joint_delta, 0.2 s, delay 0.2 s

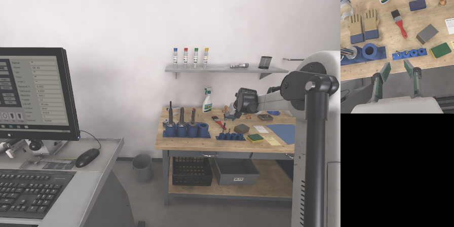R joints 13 37 117 7 61 -14, 872 -163 211, 50 0 -87, -1 -100 0, 40. Torso joints 380. Base. Camera 71 204 683, 88 3 -48, 4 -100 0

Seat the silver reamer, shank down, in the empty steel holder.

R494571522497500507500
